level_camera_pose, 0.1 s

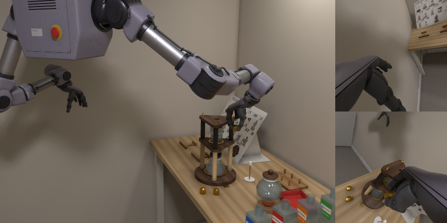R 282 427 1259, 0 100 0, -63 0 77, 18, tips 15 31 124, 22 63 126, 5 64 125, -12 43 55, -28 40 50. L -470 415 1559, 1 100 0, -47 0 -88, 96, tips 15 12 123, 26 -105 124, 5 -106 125, -16 -106 122, -40 -102 103. Base. Camera 706, 0 27 96, 100 1 0
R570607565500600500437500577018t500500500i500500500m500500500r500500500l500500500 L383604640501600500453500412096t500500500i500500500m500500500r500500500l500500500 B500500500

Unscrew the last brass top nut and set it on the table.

R568617555500600500448500585003t502514496i499492498m500492497
